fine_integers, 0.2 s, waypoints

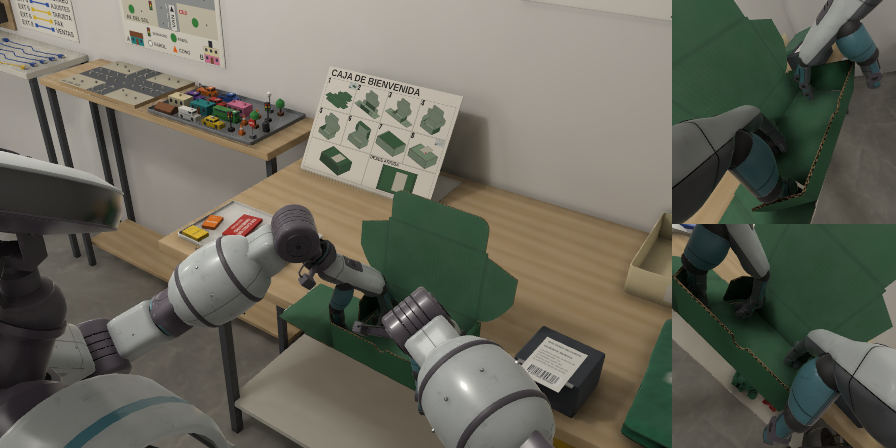R 721 -180 21, 4 -9 -100, 98 17 2, 107, tips 21 -5 153, 29 121 154, 5 124 154. L 763 10 23, 1 -1 -100, -76 65 -2, 48, tips 20 -24 154, 29 -91 154, 6 -92 154. Base. Camera -97 -578 898, 68 51 -52, 60 -80 -1
72136,-18011,2129,19613,23380,-685,10740,2102,-530,15294,2935,12112,15447,502,12388,15396,76284,1048,2307,-13114,28505,-242,4787,2023,-2353,15362,2945,-9130,15443,607,-9230,15428,0,0,0

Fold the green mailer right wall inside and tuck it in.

72501,-18271,1616,19946,23197,-851,10641,2099,-520,15296,2951,12052,15446,-113,12217,15440,76348,1200,461,-13200,28501,-95,4755,2431,-2332,15329,2904,-8734,15404,563,-9338,15526,-3,2,1
